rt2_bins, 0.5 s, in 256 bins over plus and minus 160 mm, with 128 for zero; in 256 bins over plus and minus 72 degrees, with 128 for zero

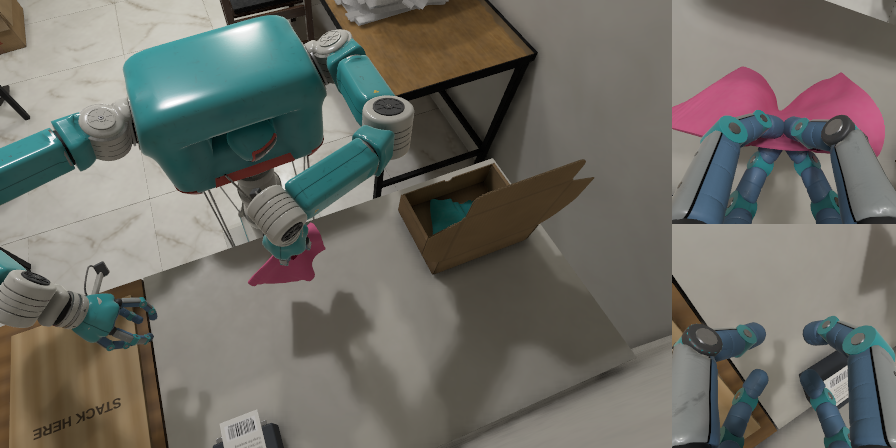R 470 -318 174, 17 43 -89, 88 34 33, 40, tips 0 -27 123, 27 0 124, 0 27 123, -27 0 123. L 441 3 214, -23 3 -97, -83 52 21, 3, tips 0 8 122, 9 0 121, 0 -8 122, -8 0 122. Base. Camera 811 -25 944, -46 16 -88, 39 92 -3

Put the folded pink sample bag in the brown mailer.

0 128 128 128 128 128 128 173 128 128 128 128 128 128 128 128 128 128 128 128 95 214 142 135 136 125 255 128 128 128 128 128 128 128 128 128 128 128 128 128 128 128
